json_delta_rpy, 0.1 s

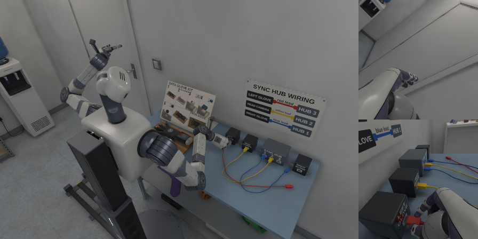R 608 -242 37, 65 -6 -76, -8 -100 0, 4, tips 15 34 124, 16 60 125, 7 45 63, -10 43 56, -22 42 51. L 441 461 616, 100 1 3, 0 -98 18, 96, tips 15 12 123, 21 -106 124, 4 -106 125, -13 -107 122, -28 -104 102. Base. Camera -348 -709 1068, 59 53 -62, 61 -79 -9

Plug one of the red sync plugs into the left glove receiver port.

{"right": {"position": {"x": 0.9, "y": 0.2, "z": -0.1}, "grip": 0.00}}
